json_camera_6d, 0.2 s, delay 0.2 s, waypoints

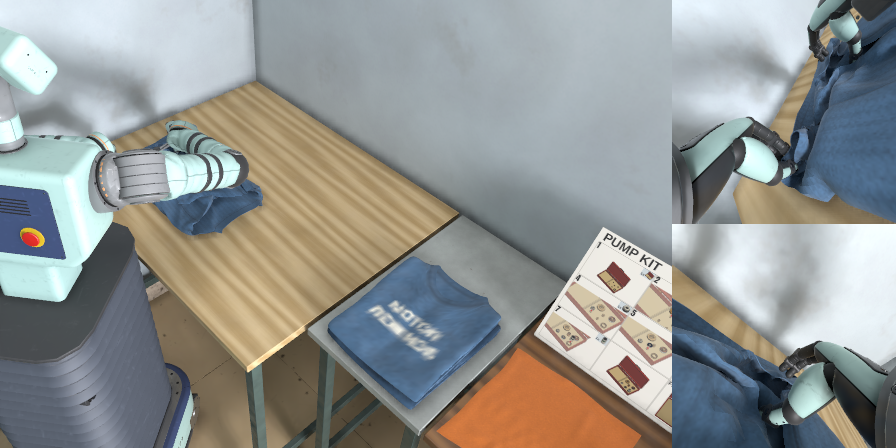R -501 -252 1878, -18 42 89, -33 -88 35, 50, tips 13 8 104, 18 70 105, 3 71 105. L -647 -161 1770, -8 62 78, 22 78 -59, 0, tips 14 -34 103, 18 -46 105, 4 -46 104. Base. Camera 1174, 5 -72 -69
{"right": {"position": [-0.501, -0.252, 1.878], "rotation": [-0.929, 0.227, -0.293, -0.326, -0.878, 0.351], "gripper": 0.050, "thumb": [0.013, 0.008, 0.104], "index": [0.018, 0.070, 0.105], "middle": [0.003, 0.071, 0.105]}, "left": {"position": [-0.647, -0.161, 1.770], "rotation": [0.971, -0.126, 0.203, 0.223, 0.777, -0.589], "gripper": 0.000, "thumb": [0.014, -0.034, 0.103], "index": [0.018, -0.046, 0.105], "middle": [0.004, -0.046, 0.104]}, "base": [0.000, 0.000, 0.000]}

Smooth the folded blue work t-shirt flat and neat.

{"right": {"position": [-0.505, -0.259, 1.887], "rotation": [-0.929, 0.221, -0.298, -0.321, -0.881, 0.347], "gripper": 0.050, "thumb": [0.014, 0.009, 0.104], "index": [0.018, 0.071, 0.105], "middle": [0.003, 0.071, 0.105]}, "left": {"position": [-0.646, -0.161, 1.771], "rotation": [0.971, -0.125, 0.204, 0.223, 0.781, -0.584], "gripper": 0.000, "thumb": [0.015, -0.050, 0.096], "index": [0.017, -0.034, 0.100], "middle": [0.004, -0.042, 0.102]}, "base": [0.000, 0.001, 0.000]}
